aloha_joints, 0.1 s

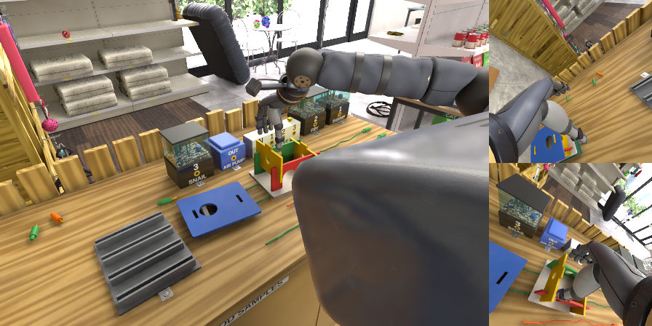R joints 131 51 -117 98 86 -71 56, 592 -284 146, 0 0 -100, 98 -18 0, 75, tips 15 2 125, 21 92 126, 4 91 125, -12 92 121, -27 93 108. L joints 108 53 -66 84 78 -97 27, 580 340 250, 0 0 -100, -100 0 0, 96, tips 15 12 123, 21 -106 124, 4 -106 125, -13 -107 122, -28 -104 102. Torso joints 726. Camera 91 129 501, 69 -46 -56, -57 -82 -3
[1.884, 0.931, -1.157, 1.461, 1.359, -1.689, 0.477, 1.00, 0.015, 0.012, 0.123, 0.021, -0.106, 0.124, 0.004, -0.106, 0.125, -0.013, -0.107, 0.122, -0.028, -0.104, 0.102, 2.293, 0.890, -2.048, 1.703, 1.494, -1.238, 0.978, 0.78, 0.015, 0.002, 0.125, 0.021, 0.092, 0.126, 0.004, 0.091, 0.125, -0.012, 0.092, 0.121, -0.027, 0.093, 0.108, 0.726]

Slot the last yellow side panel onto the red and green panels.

[1.884, 0.931, -1.158, 1.461, 1.359, -1.689, 0.477, 1.00, 0.015, 0.012, 0.123, 0.021, -0.106, 0.124, 0.004, -0.106, 0.125, -0.013, -0.107, 0.122, -0.028, -0.104, 0.102, 2.289, 0.891, -2.050, 1.707, 1.489, -1.235, 0.982, 0.78, 0.015, 0.002, 0.125, 0.021, 0.092, 0.126, 0.004, 0.092, 0.125, -0.012, 0.093, 0.121, -0.028, 0.093, 0.108, 0.726]
